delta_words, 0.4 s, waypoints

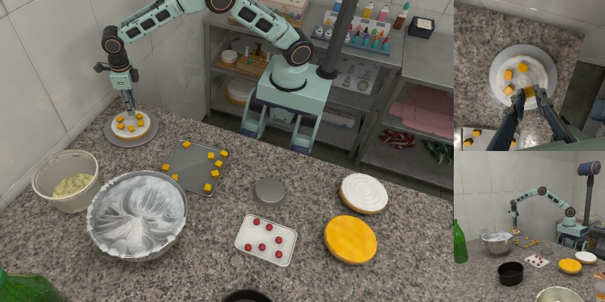R -331 817 901, 1 100 1, -8 -1 100, 23. Base. Camera 1784, 3 76 65, 100 -3 0

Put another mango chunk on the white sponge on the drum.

R left 26 down 26 away 23 ccw 7 close 1 B500500500
